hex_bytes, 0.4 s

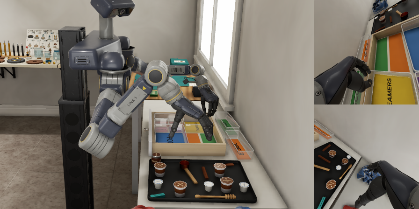R 116 462 1040, 0 100 0, 100 0 2, 96, tips 15 -12 123, 21 106 124, 4 106 125, -13 107 122, -28 104 102. L 278 645 1729, 1 100 2, -57 -1 82, 16, tips 15 -31 124, 24 -62 126, 7 -62 125, -10 -40 66, -22 -39 59. Base. Camera 1531, 1 33 94, 100 -2 0

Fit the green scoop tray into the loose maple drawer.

80080080080080080000080080080080080080080080080080080080080080080068080D8038947FE46DD68800800800800800800800800800800800800800800800800800800
